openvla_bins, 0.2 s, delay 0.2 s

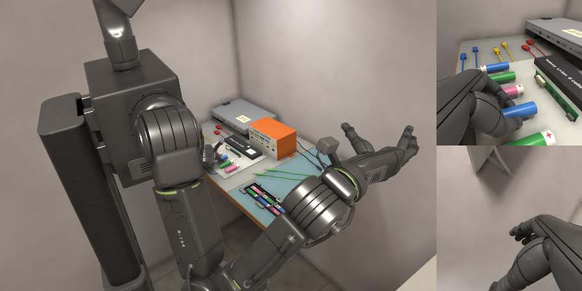R 269 -26 558, 24 -64 73, 97 10 -23, 81, tips 13 -10 103, 18 89 104, 3 90 105, -11 90 102, -24 88 86. L 8 58 1402, 62 41 67, 55 37 -74, 5, tips 13 -27 104, 14 -53 105, 5 -36 57, -8 -34 51, -18 -33 46. Base. Camera 805, -12 -84 -52

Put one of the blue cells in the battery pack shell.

128 128 128 128 128 128 255 128 128 128 128 128 128 128 128 128 128 128 128 128 128 128 137 125 106 130 139 137 0 128 128 128 128 128 128 128 128 128 128 127 127 128 127 127 128 128 128
